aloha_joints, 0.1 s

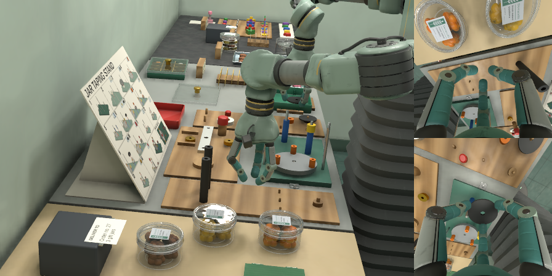R joints 87 42 -101 133 -131 99 70, 354 -164 919, 0 -1 -100, -99 14 0, 50, tips 0 -33 146, 28 16 146, -29 16 146. L joints 86 57 -101 103 -123 91 38, 471 330 890, 0 0 -100, 96 29 0, 23, tips 0 20 146, 17 -10 146, -17 -10 146. Torso joints 396. Base. Camera 496 1540 1462, 6 -92 -38, -99 -9 6
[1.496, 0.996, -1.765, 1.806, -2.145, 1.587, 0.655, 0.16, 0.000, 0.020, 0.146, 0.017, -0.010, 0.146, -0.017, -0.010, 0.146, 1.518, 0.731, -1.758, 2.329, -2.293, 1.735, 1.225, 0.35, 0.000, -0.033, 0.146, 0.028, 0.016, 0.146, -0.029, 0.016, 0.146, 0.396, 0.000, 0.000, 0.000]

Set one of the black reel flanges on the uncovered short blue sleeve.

[1.496, 0.997, -1.764, 1.808, -2.145, 1.587, 0.656, 0.17, 0.000, 0.020, 0.146, 0.017, -0.009, 0.146, -0.017, -0.010, 0.146, 1.506, 0.624, -1.739, 2.227, -2.280, 1.736, 1.230, 0.24, 0.000, -0.022, 0.143, 0.014, 0.009, 0.142, -0.015, 0.009, 0.142, 0.396, 0.000, 0.000, 0.000]
